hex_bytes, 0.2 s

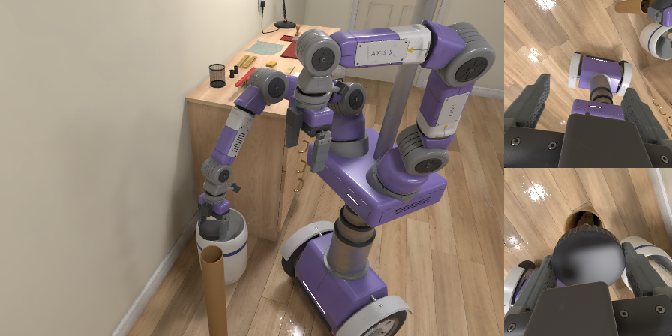R -120 859 796, -10 99 -13, -80 0 60, 84. L 122 434 629, 0 100 0, -43 0 90, 94. Camera 1604, 1 60 80, 100 -1 0

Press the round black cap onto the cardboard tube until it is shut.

8497B38F080080080037C8007FF800800800800000
